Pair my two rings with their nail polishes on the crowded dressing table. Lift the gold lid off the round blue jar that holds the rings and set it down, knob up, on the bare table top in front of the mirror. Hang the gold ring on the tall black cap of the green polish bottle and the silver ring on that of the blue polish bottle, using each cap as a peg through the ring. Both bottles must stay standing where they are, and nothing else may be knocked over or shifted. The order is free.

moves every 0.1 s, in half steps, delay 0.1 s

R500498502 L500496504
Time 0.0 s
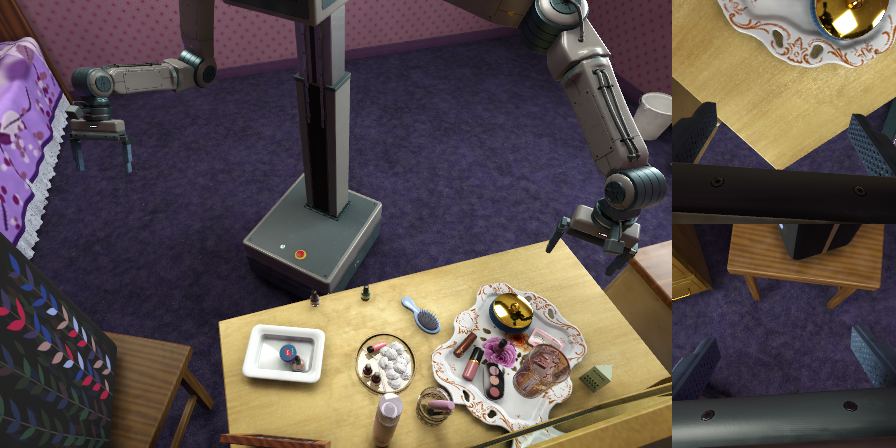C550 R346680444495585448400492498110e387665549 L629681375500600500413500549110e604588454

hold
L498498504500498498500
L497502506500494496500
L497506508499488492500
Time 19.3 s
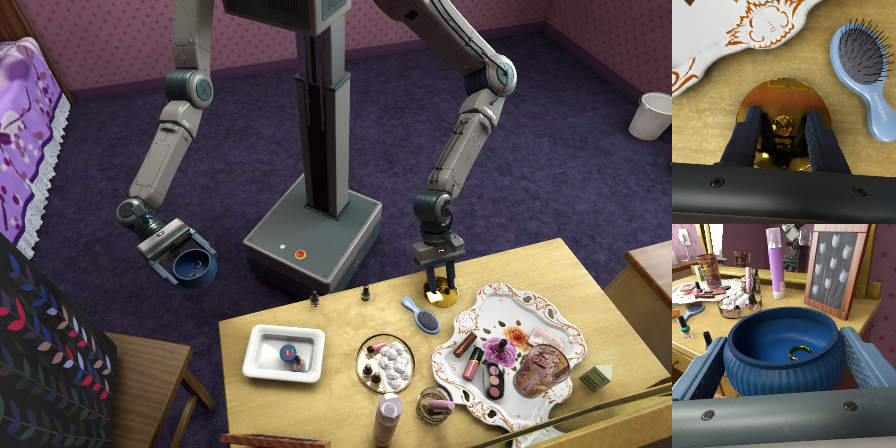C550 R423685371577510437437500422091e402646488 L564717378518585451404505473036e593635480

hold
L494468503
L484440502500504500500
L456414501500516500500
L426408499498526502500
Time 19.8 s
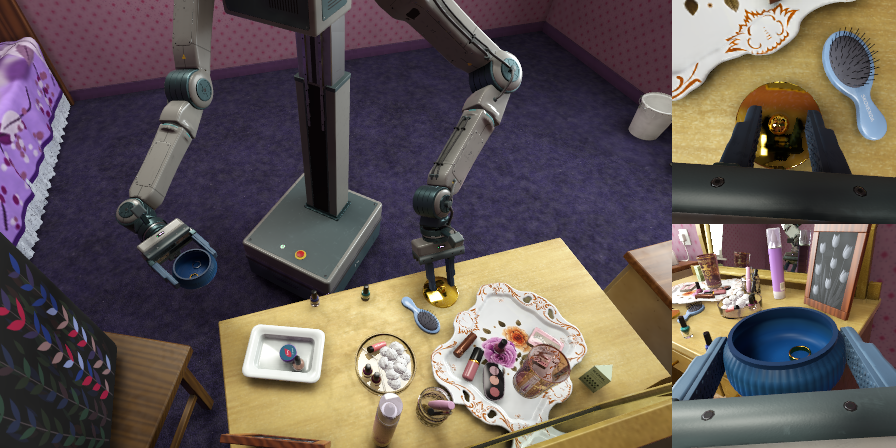C550 R423685371577510437437500422091e402646488 L561710378517585450403505475036e597630477

L400410498498534502500
L386416497498536502511
L376426496498538502500
L370434495498538504521
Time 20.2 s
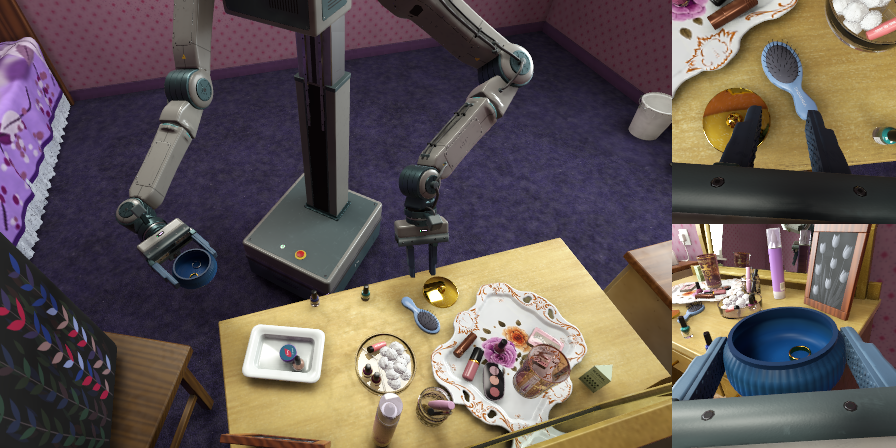C550 R423685371577510437437500422091e401646488 L543696377506585447400504495036e597628474

L366442496498538504500
L366446496498538504514
L365450498498538502500
L363450498498538502509
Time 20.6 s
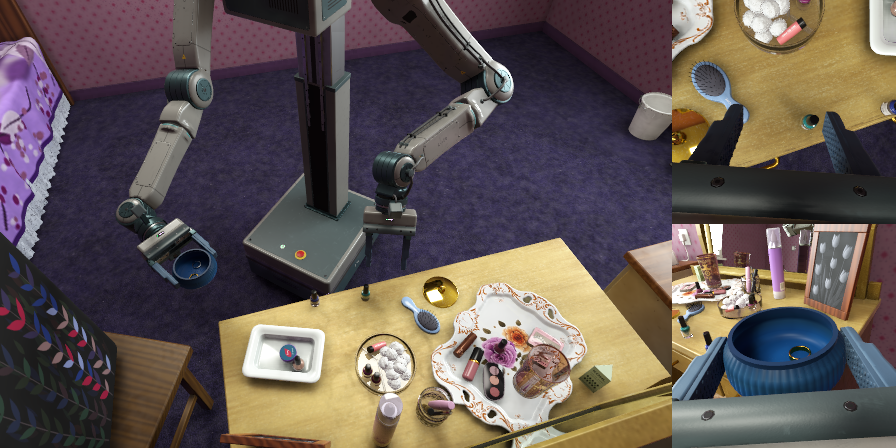C550 R423685371577510437437500422091e402646488 L521687376493584446402502517066e586640473

L363450498498538502500
L363450498498538504509
L363450498498538504500
L363450498498538504510
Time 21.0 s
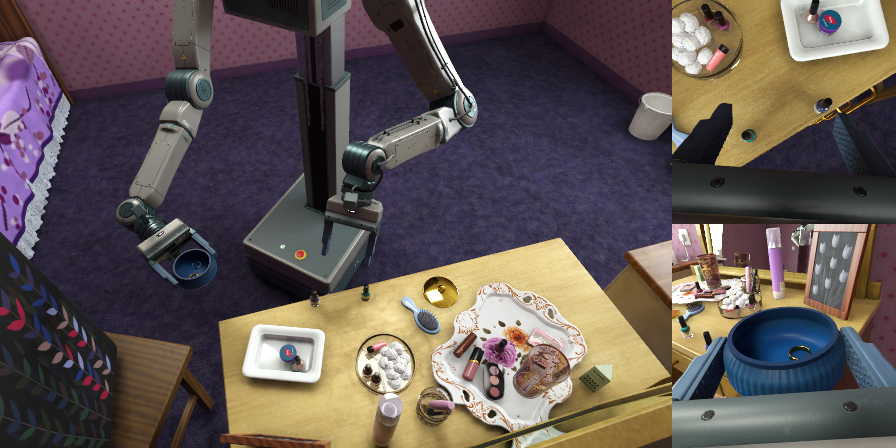C550 R423685371577510437437500422091e402646488 L498680376480583449408501538084e567655470

L363454498498538502500
L363458500498536502505
L361464500498532502500
L361470500500526502505
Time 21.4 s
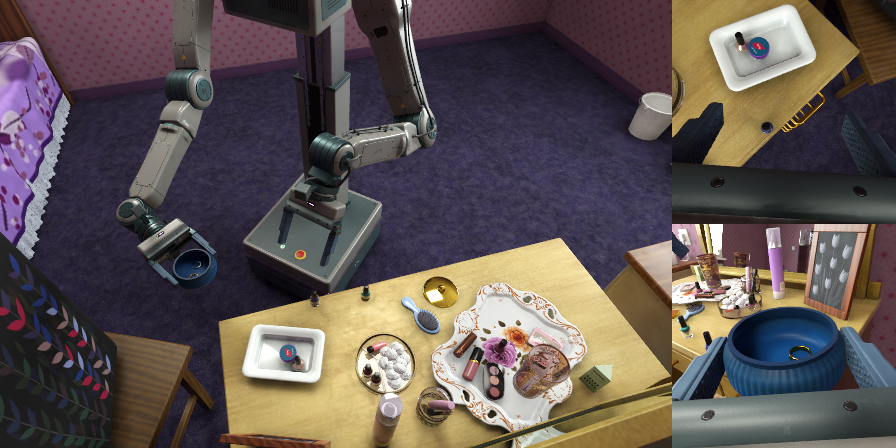C550 R423685371577510437437500422091e402646488 L475673375468583453418501557099e542665466

L361478498500520502500
L361486498500514502500
L359492498498510502500
L361496500498508500500
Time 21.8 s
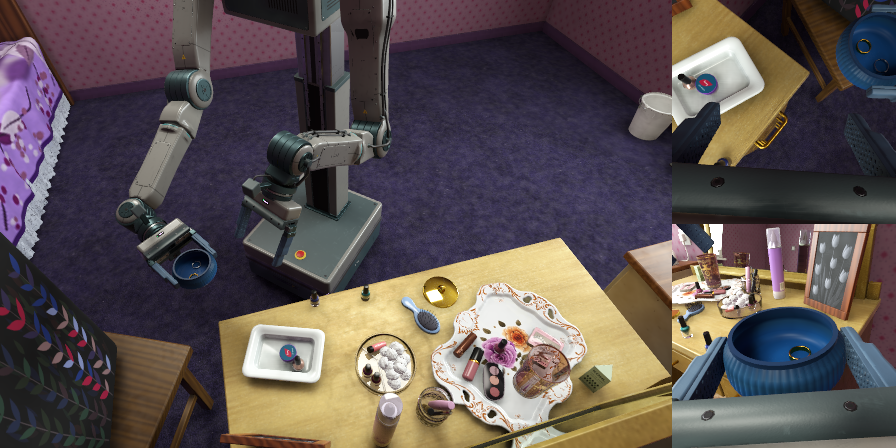C550 R423685371577510437437500422091e402646488 L452671374463582457424500565104e513669466

L361498500498508500500
L365498498500508500500
L379498498500508502500
L403498499
